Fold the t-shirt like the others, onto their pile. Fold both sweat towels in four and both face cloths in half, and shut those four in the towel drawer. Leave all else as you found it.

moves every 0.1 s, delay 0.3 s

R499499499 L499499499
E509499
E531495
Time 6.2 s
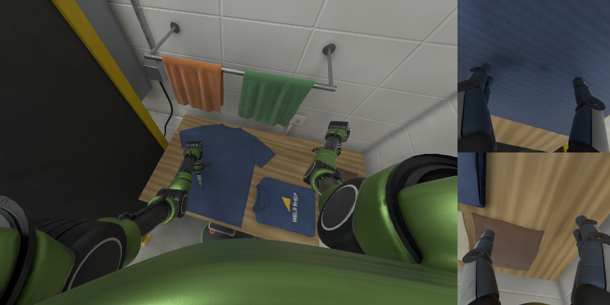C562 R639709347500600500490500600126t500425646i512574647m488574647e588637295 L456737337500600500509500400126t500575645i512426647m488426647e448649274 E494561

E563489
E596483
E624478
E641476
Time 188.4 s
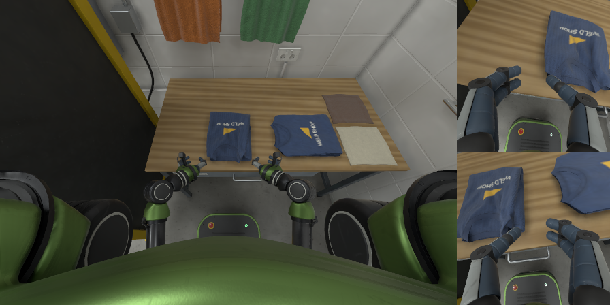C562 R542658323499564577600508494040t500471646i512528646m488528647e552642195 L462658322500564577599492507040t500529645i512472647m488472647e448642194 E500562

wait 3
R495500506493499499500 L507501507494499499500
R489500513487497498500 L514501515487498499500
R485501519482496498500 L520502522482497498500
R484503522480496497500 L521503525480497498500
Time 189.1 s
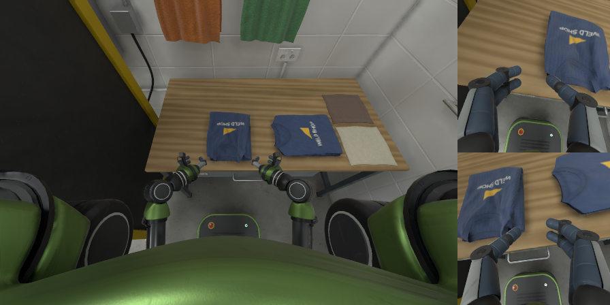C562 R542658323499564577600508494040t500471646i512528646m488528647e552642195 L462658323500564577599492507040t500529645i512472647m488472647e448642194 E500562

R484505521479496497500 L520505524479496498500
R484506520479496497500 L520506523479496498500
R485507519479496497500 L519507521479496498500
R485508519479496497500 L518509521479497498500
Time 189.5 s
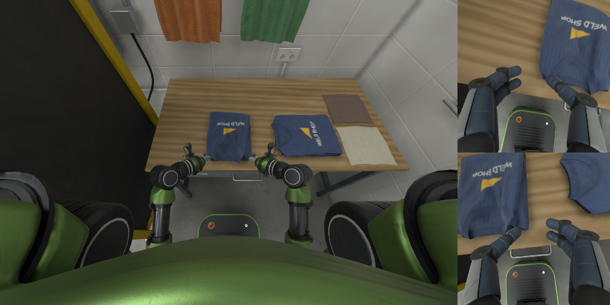C562 R537659328498578562600504498040t500471646i512528646m488528647e557652215 L468660329499579562599492512040t500529645i512472647m488472647e443651214 E500562

R485510519479496497500 L517511520479497498500
R486512518479495497500 L516513520480497498500
R486513517479495497500 L516514519480497498500
R486515517480495497500 L515516518480497498500
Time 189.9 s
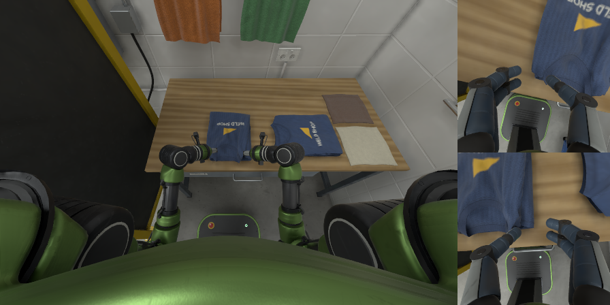C562 R532662334499590543600501501040t500471646i512528646m488528647e557656236 L474663335499590543598493517040t500529645i512472647m488472647e444656235 E500562

R486522517480495498500 L514521517480497498500
R487530516481496499500 L513528516481497499500
R490537512485497499500 L510535513485498499500
R494539507489497500500 L506537508489499499500
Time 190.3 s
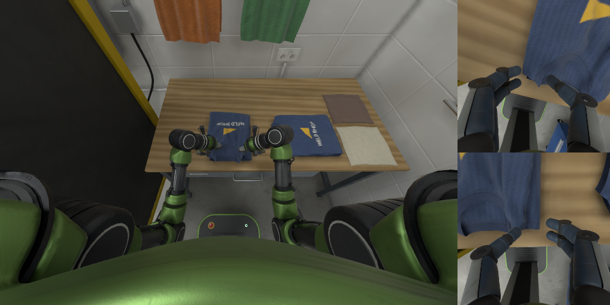C562 R528667338500597524600498506040t500471646i512528646m488528647e556656250 L479668340499597525598495521040t500529645i512472647m488472647e447656247 E500562

R497529502494498500500 L503528503
R499517500
hold
hold
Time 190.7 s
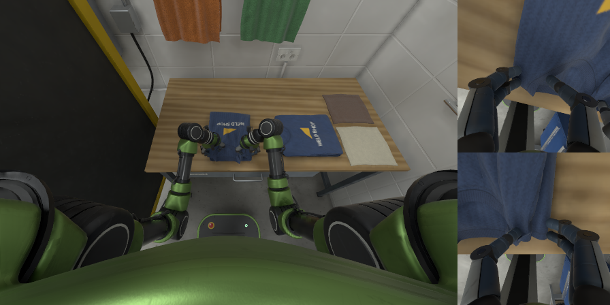C562 R525678341500600508599499510040t500471646i512528646m488528647e554655259 L482678344500600508597498524040t500529645i512472647m488472647e449655256 E500562

L500501499
L500501499
Lt500501500
R500500499
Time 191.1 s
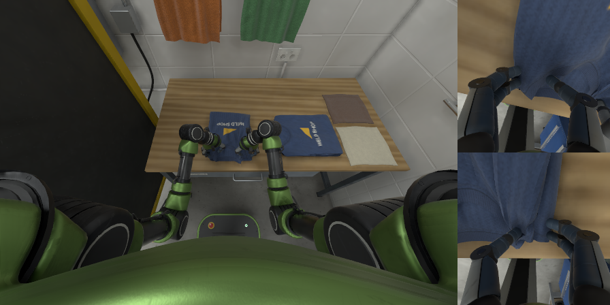C562 R525681342500600506599499510040t500471646i512528646m488528647e554655260 L482681344500600507597498524039t500529645i512472646m488472647e449655256 E500562

R500501499 L500501499
hold
L500502499
R500501500
hold
R500501499t500499499 L500501500t500500501i500499501
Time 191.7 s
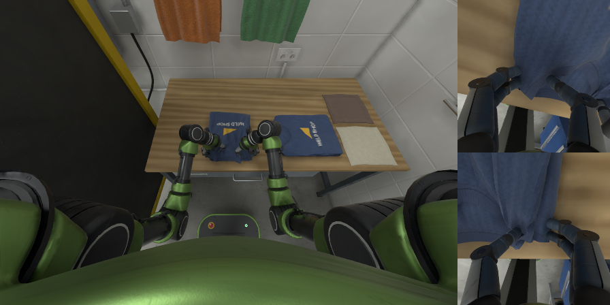C562 R525681342500600507599499510040t500471646i512528646m488528647e554655260 L482681344500600507597498524040t500529645i512472646m488472647e449655256 E500562

R500501499
L500501500
R500501499
L500501499
Rt500501500i500498500m500498500
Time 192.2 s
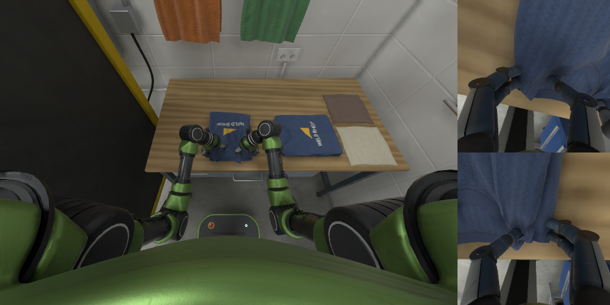C562 R525682342500600507599499511040t500470645i512528646m488528647e554655260 L482682344500600507597498524040t500529646i512472647m488472647e449655256 E500562

Rt500505499i500496499m500495499 Li500500499
Rt500507499i500494499m500494499 Lt500500499
Rm500495499
Rt500503500
Ri500498500
Rt500500501m500499500
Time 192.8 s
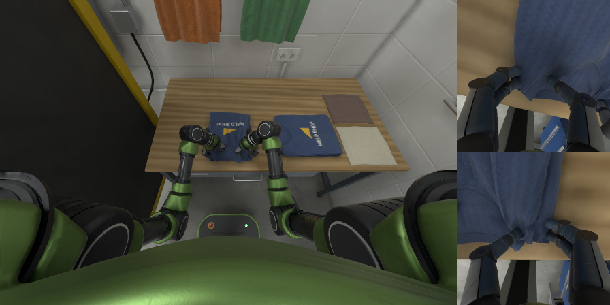C562 R525682342500600507599499510033t500475644i512524646m488524646e554655260 L482682344500600507597498524040t500529646i512472646m488472647e449655256 E500562

Rt500499501i500500501m500500501
R500501500
L500501500
Ri500499500 Li500500501
R500501499 L500502500t500501501m500499500
Li500501501
R499502499
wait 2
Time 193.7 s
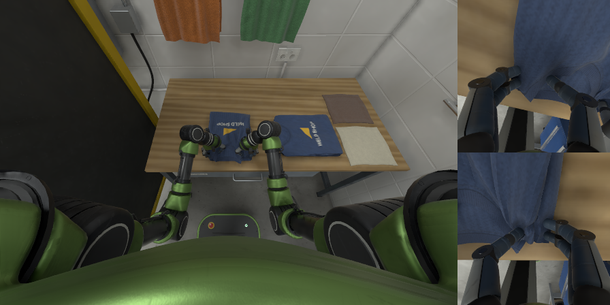C562 R525682342500600507599499511031t500475645i512523647m488523647e554655260 L482682344500600507597498524040t500529646i512472647m488472647e448655256 E500562

L499502499
hold
R500502500 Li500500499
L500502499
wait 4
R500502499 L500502500i500499501
R500503499 L500503500
Lt500500499
L500503499
R500503500
hold
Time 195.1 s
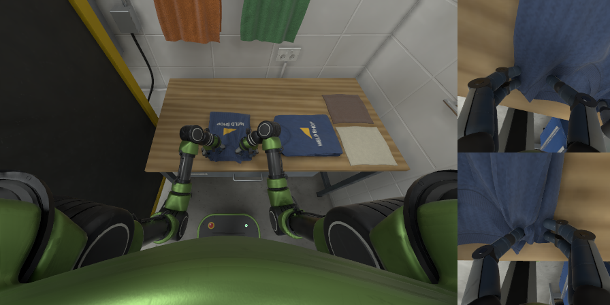C562 R525683342500600507599499511031t500475645i512523647m488523647e554655260 L482683344500600507597498524040t500529646i512472647m488472646e448655256 E500562

L499503499t500501501
hold
Lm500499501
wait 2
Rt500502500i500497499m500498499 L500503499t500496500i500505500m500505500
R500503499t500508498i500493498m500493498 L501503500
R499503499t500515495i500487496m500488496 Lt500495500i500505500m500505500
Rt500517494i500485496m500486496 L502503500t500495500i500505500m500505500
Rt500515495i500487496m500488496 Li500505500m500505500
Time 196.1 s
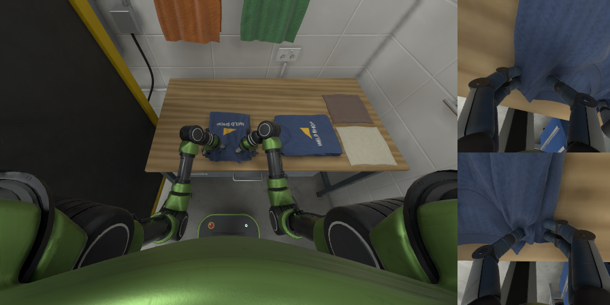C562 R525683343500600507599500511030t500476645i512523646m488523646e554655260 L482683345500600507597498524038t500528645i512473647m488473647e448655256 E500562

R499502499i500490497m500490497 L502503499t500495500i500505500m500505500
Rt500509497i500491497m500490497 L502503499t500495500i500505500m500505500
R499503499 Lt500499500i500506500m500505500
R499503499t500509498i500492498 L502503499i500506500m500505500
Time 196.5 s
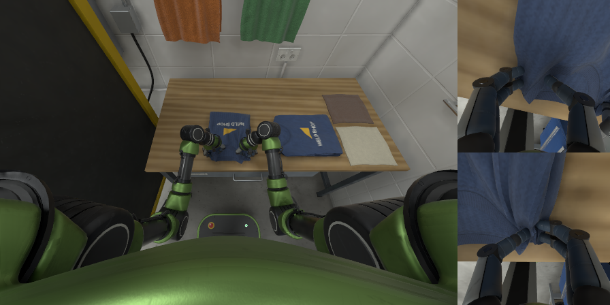C562 R525683342500600507599499511008t500488641i512513644m488514644e554655260 L482683345500600507597498524031t500525646i512477647m488477647e449655256 E500562

Rt500509497i500492498m500491497 Lt500501500i500507500m500505500
R498503499m500490497 L502503500i500507499m500506500
Rt500509497i500490497m500489497 L503504500i500507499m500506500
Li500508499m500506500
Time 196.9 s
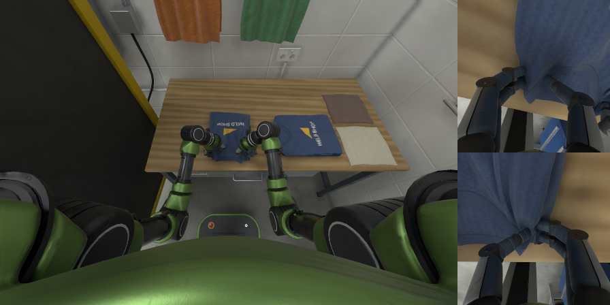C562 R525684342500600507599499511006t500489641i512512644m488513644e554655260 L483683345500600507597498524027t500524646i512480647m488481647e449655256 E500562

Rt500510496 L503503499m500506500
R498503500i500490496m500488496 L503503499i500507500m500506500
Ri500489496 L503503499i500507499m500506499
Li500507499m500507499
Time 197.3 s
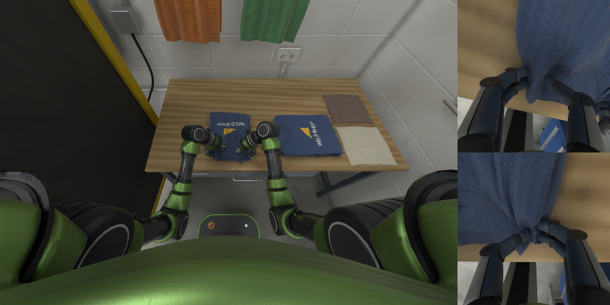C562 R524683343500600507599499510005t500490642i512511645m488513645e554655260 L483683345500600507597498524022t500525646i512486647m488487647e449655257 E500562

Li500505499
L502503499i500502499m500506500
Rt500511496 Lm500506500
Lm500506499
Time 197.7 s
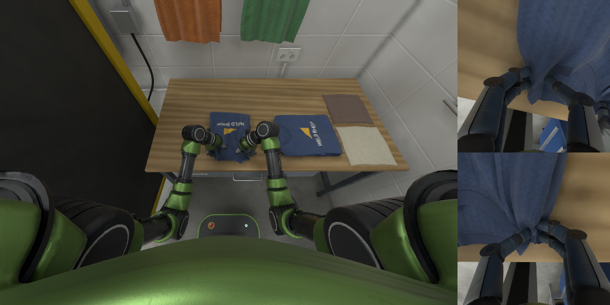C562 R524683343500600507599499510005t500490642i512511645m488512645e554655260 L484683345500600507597498524018t500525646i512489648m488491647e449655257 E500562

R499503499 Lt500494499i500506498m500505498
Lt500487496i500512496m500510495
Ri500489496m500487495 Lt500480492i500517493m500514492
Lt500480492i500516493m500515492
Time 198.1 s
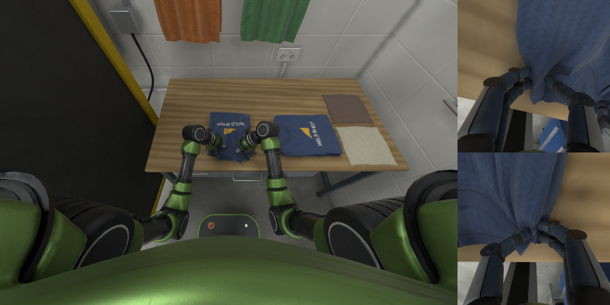C562 R524683343500600507599499510005t500490642i512511645m488512645e554655260 L484683345500600507597498524017t500526646i512489647m488494647e449655257 E500562

L500503499
Lm500513494
Rt500511495 Lt500484495
hold
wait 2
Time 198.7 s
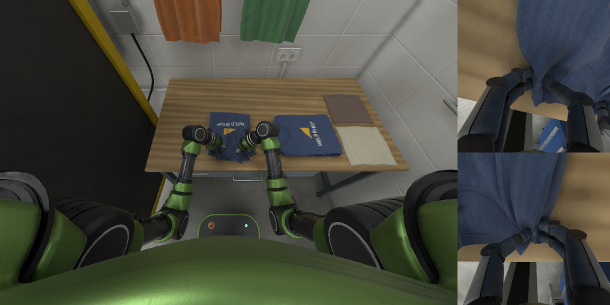C562 R524683343500600507599499510005t500490642i512511645m488512645e554655260 L484683345501600507597498524008t500520644i512493646m488496646e449655257 E500562

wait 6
R500496500 L500495500
R500489501 L500488500
R500483502 L500482501
R500479503501500500500i500489496 L500478501501500501500i500514494
R500477503502500500500 L500477502502500501500t500484494
R500477504504500500500 L500477502503500501500m500513494
R499477505505500500500t500512495 L500477503504499500500
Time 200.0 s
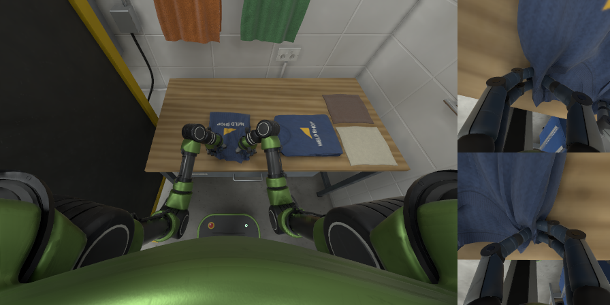C562 R524680343500600507599499511004t500490642i512510645m488512645e554654261 L484680345500600507597498524008t500520644i512494646m488496646e449655258 E500562

R499477506505500500500 L500477504504499500500
R500477507505500500500 L500477506505500500500
R500479507504500501500 L500479506505500500500
R500485505503500501500 L500485505
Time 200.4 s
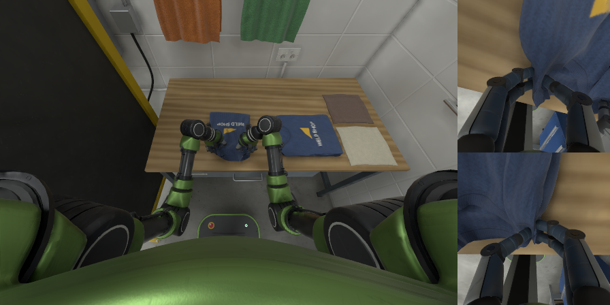C562 R524674344500600510599499510004t500490642i512510645m488511645e553654263 L484674346500600510597498524007t500520644i512494646m488496646e450655260 E500562

Ri500489495 L500491502
hold
R500498500
hold
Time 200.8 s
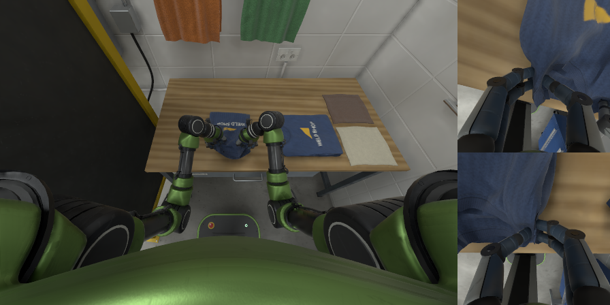C562 R524668346500599514599499510004t500490642i512510645m488512645e553653265 L484667348500599514597497525007t500520644i512494646m488497646e450654262 E500562

hold
hold
hold
hold
L500499498
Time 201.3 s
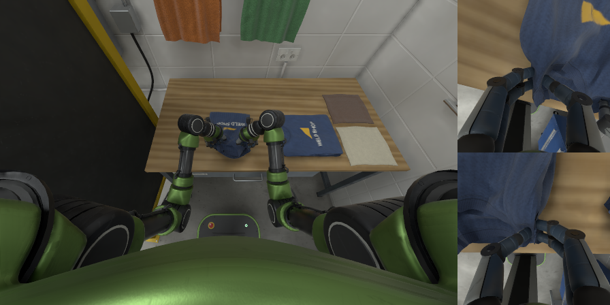C562 R524667347500599515599499510004t500490642i512510645m488512645e553653266 L484666348500599515597497525007t500520644i512494646m488497646e450654262 E500562

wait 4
R500498500501500500500 L500498500501500500500
R500492505503500500500 L499492506503500500500
R500484512505500499500 L499484512505500500500
R501478517507500499500 L499478517507500500500
R501475520508500500500 L499476520508500500500
R501474521508500500500 L499475521509500500500
R501474521509500500500 L498474521509500500500
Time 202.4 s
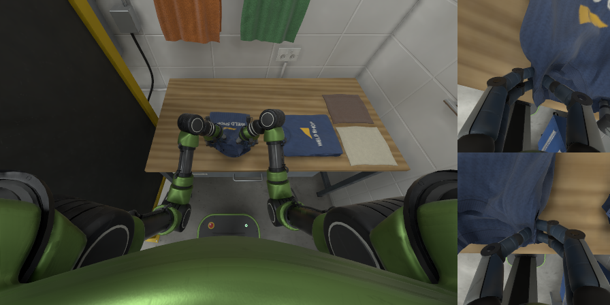C562 R524664349500598518599498510004t500490642i512510645m488512645e553653268 L484664350500598518597496525007t500520644i512494646m488497646e451654265 E500562

R501474520509500500500 L498474521509500500500
R501474520509500500500 L498474520509500500500
R501474520509500500500 L499474521509500500500
R500474521508500500500 L499475521508500500500
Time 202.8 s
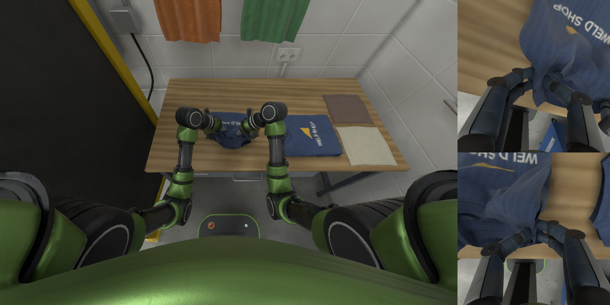C562 R524656356500596527599497510004t500490642i512510645m488512645e552651274 L484656357500596526597494524007t500520644i512494646m488497646e452652269 E500562

R500474521508500500500 L499474521508500500500
R500475520508500500500 L499476519508500500500
R501481514 L499482514
R501489507504500500500 L499489507504500500500
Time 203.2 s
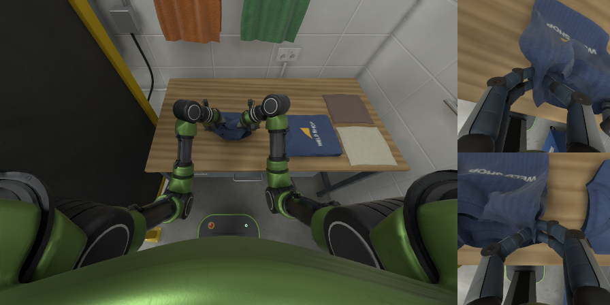C562 R524648363500594535599496510004t500490642i512510645m488512645e551649279 L483648364499594535597492523007t500520644i512494646m488497646e453651275 E500562

R500495502
hold
hold
hold
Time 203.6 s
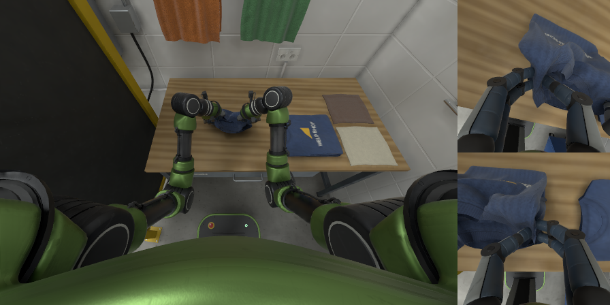C562 R524643368500591540599496510004t500490642i512510645m488512645e551648282 L483643369499591540597491523007t500520644i512494646m488497646e453649277 E500562

R500499499
R500496499 L500497499
R500491499e500491501 L500492499e500492501
R500484499e500484501 L500484499e500484501
R500477499e500477500 L500477499e500477500
R500472499e500473502 L500471499e500473502
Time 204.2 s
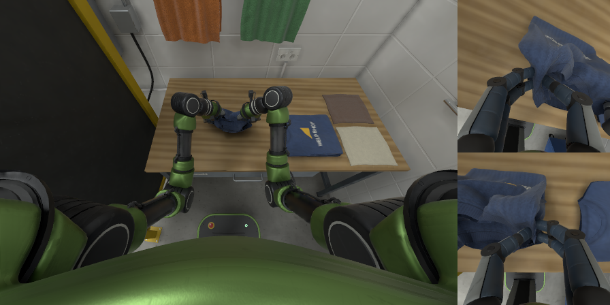C562 R524642368500591541599496510004t500490642i512510645m488512645e551647282 L483643369499591541597490523007t500520644i512494646m488497646e453649278 E500562

R500466499e499470505 L500466498e501470505
R500466499e499470505 L500466499e501470504
R500467499e500470503 L500468499e500470503
R500470498e500471501 L500470499e500471502
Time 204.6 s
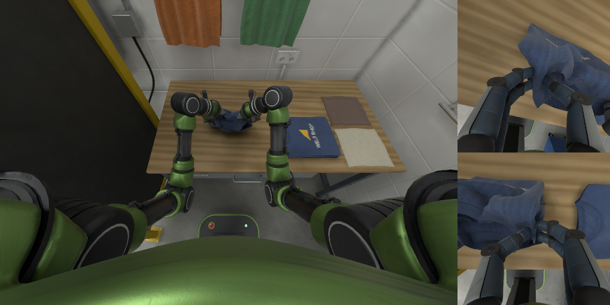C562 R524642368500591541599496510004t500490642i512510645m488512645e551646283 L483642369499591541597490523007t500520644i512494646m488497646e453648278 E500562

R500472498e500471500 L500471499m500513494e500471501
R500471498e500471501 L500471499e500471501
R500471499e500471501 L500470499e500471501
R500471499e500471501 L500471499e500471501
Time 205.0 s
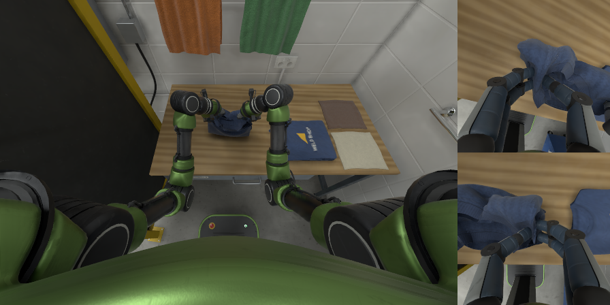C562 R524641368500591541599496510004t500490642i512510645m488512645e551647283 L483641369499591541597490523007t500520644i512494646m488497646e453649279 E500562

R500471499e500471501 L500471499e500471501
R500470499e500471501 L500470499e500471501
R500470499e500471501 L500470498e500471501
R500470499e500471501 L500470498e500471501
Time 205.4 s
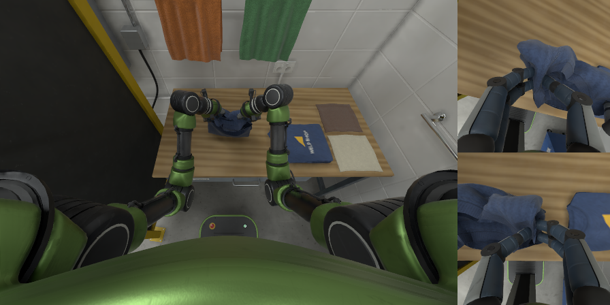C562 R524641368500591541599496510004t500490642i512510645m488512645e551646283 L483641369499591541597490523007t500520644i512494646m488497646e453648279 E500562

R500472498e500471501 L500472498e500471500
R500472498e500471501 L500472499e500471500
R500471499e500471501 L500471499e500471501
R500471499e500471501 L500471499e500471501
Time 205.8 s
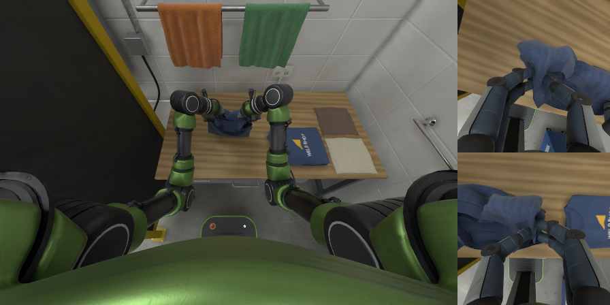C562 R524641368500591541599496510004t500490642i512510645m488512645e551646283 L483641369499591541597490523007t500520644i512494646m488497646e453648279 E500562

R500472499e500471501 L500472499e500471500
R500475499e500472498 L500475499e499472498
R500480498e500476497 L500480498e499476497
R500487498e500483498 L500487498e499483498
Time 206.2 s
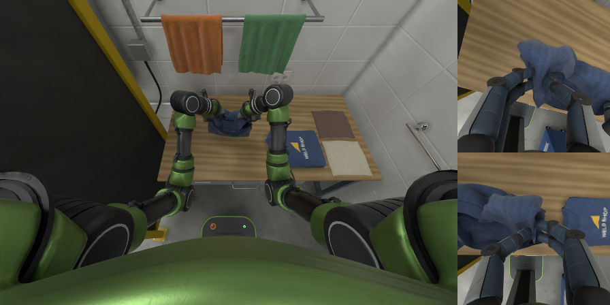C562 R524641368500591541599496510004t500490642i512510645m488512645e551647283 L483641369499591541597490523007t500520644i512494646m488497646e453649279 E500562

hold
R500496499
hold
hold
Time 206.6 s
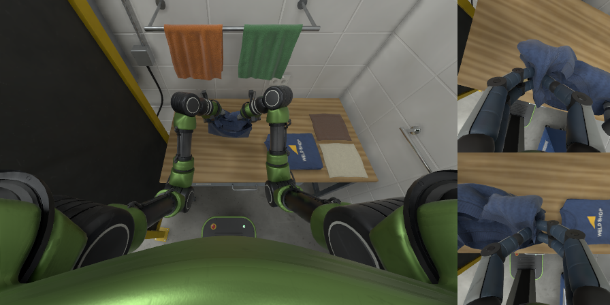C562 R524643368500591541599496510004t500490642i512510645m488512645e551647282 L483643369499591541597490523007t500520644i512494646m488497646e453649277 E500562

hold
hold
hold
hold
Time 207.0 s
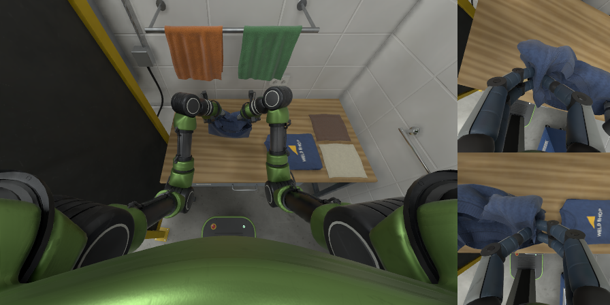C562 R524643368500591541599496510004t500490642i512510645m488512645e551648282 L483643369499591541597490523007t500520644i512494646m488497646e453650277 E500562

hold
B501501496
B502503489
B504506480
B505509471
B507512462
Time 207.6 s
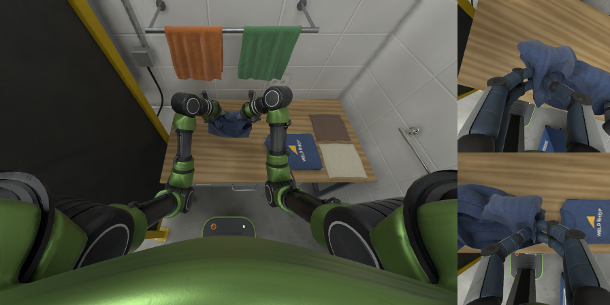C562 R524643368500591541599496510004t500490642i512510645m488512645e551648282 L483643369499591541597490523007t500520644i512494646m488497646e453650277 E500562

B509514454
Rm500487495 B511516447
B512518440
B513520434
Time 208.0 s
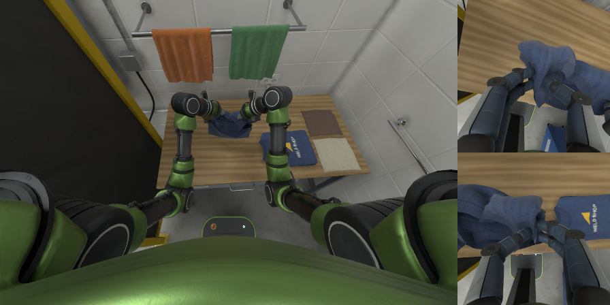C562 R524643368500591541599496510004t500490642i512510645m488512645e551648282 L483643369499591541597490523007t500520644i512494646m488497646e453649279 E500562

B514521429
B516522425
B517523421
B517524419
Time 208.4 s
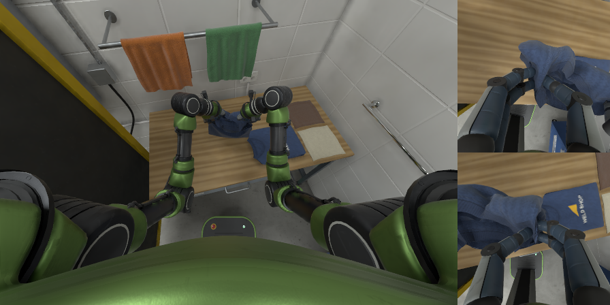C562 R524643368500591541599496510004t500490642i512510645m488511646e551648282 L483643369499591541597490523007t500520644i512495646m488497646e453649277 E500562

L500499500500501500500 B517524417
B517524416
B517524417
B516524419
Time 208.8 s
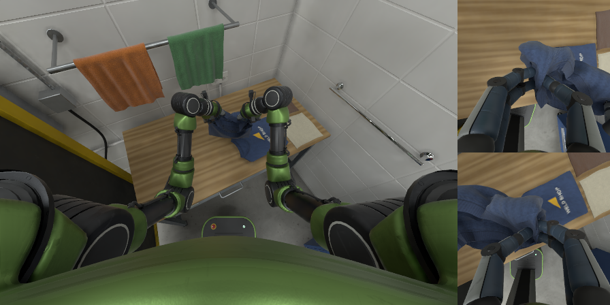C562 R524643368500591541599496510003t500490642i512510645m488511646e551648282 L483643369499591541597490523007t500520644i512495646m488498646e453649277 E500562

L500499498 B516523421
B515522424
B515521429
B513520434
